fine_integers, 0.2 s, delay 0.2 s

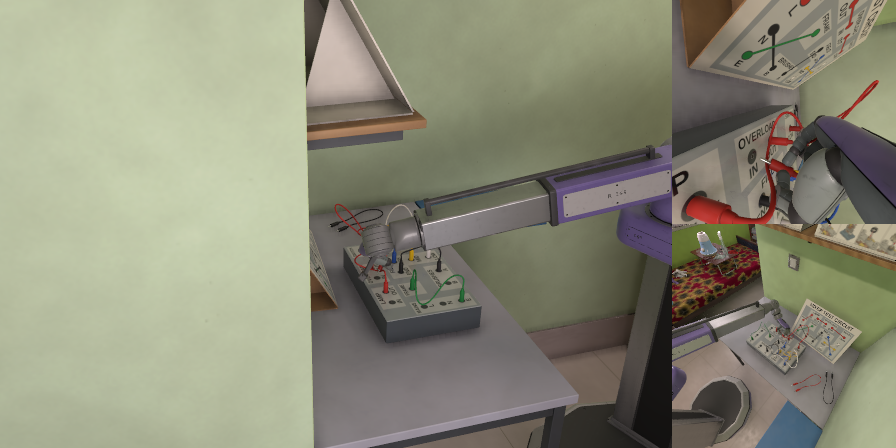R 579 -483 903, -66 0 -75, 0 -100 0, 0, tips 17 37 105, 19 56 103, 7 32 70, -8 29 65, -17 31 57. Base. Camera 1702 817 1928, -53 -71 -47, -80 60 0
57883,-48300,90254,29409,-46,-11044,0,1744,3743,10459,1925,5637,10278,708,3219,6998,-765,2907,6475,-1657,3109,5693,0,0,0

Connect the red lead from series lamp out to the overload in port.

57761,-48427,89144,29412,-48,-11047,0,1983,5656,9125,2317,4064,9112,702,3213,7017,-796,2937,6318,-1617,3057,5769,-4,18,3
